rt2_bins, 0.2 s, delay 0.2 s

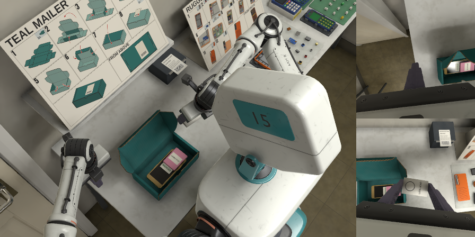R 371 -109 1001, 34 -8 -94, -18 -98 2, 79. L 431 267 973, 0 0 -100, 1 -100 0, 0. Base. Camera -13 371 2100, 32 -35 -88, -74 -68 0

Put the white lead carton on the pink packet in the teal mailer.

0 121 159 110 128 127 137 101 128 128 128 128 128 128 255 128 128 128
